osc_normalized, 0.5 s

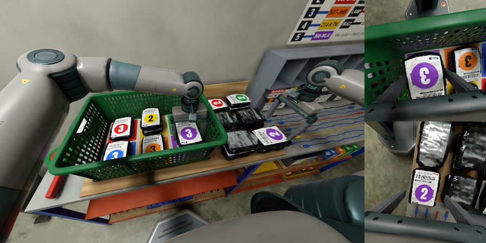R 353 -585 160, 0 0 -100, 100 -10 0, 128. L 460 -167 134, 0 0 -100, 12 99 0, 120. Base. Head -18 46. Camera 131 -29 595, 66 -22 -72, -31 -95 0

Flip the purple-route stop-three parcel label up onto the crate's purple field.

[0.000, 0.000, 0.000, 0.000, 0.000, 0.000, -1.00, -0.003, 0.000, -0.097, 0.003, 0.006, 0.000, -0.71, 0.000, 0.000, 0.000, 0.000, 0.000]
